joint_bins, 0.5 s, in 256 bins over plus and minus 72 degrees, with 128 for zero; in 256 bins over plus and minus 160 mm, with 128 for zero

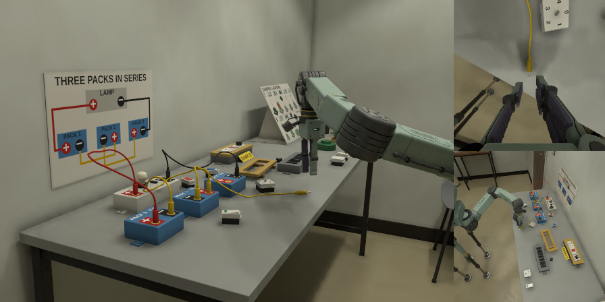R joints -52 104 72 111 67 101 -96, 645 -49 83, -5 -3 -100, 54 -84 0, 25. Torso joints 531. Base. Camera 355 1145 388, 42 -88 -21, -90 -43 2

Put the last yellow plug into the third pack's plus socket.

127 126 129 129 129 127 130 53 128 128 128 128
